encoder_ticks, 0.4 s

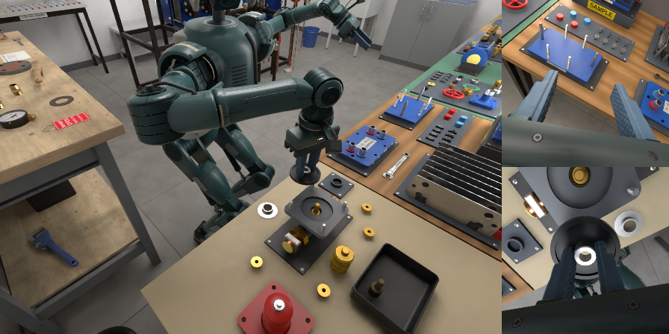R joints 117 62 -107 106 -76 92 80, 432 -304 935, 1 1 -100, -61 -79 -2, 23. L joints 123 92 -99 128 -111 64 40, 464 382 1047, 84 0 -55, 0 -100 -1, 60. Torso joints 280. Base. Camera 503 -777 1354, -31 67 -67, 90 43 1
3374,2756,832,3255,1181,3099,2959,23,3443,3099,925,3506,784,2779,2507,60,280,0,0,2048

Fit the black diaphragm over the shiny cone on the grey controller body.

3323,2732,838,3085,1152,3095,2646,0,3443,3100,926,3506,784,2779,2507,60,280,0,0,2048
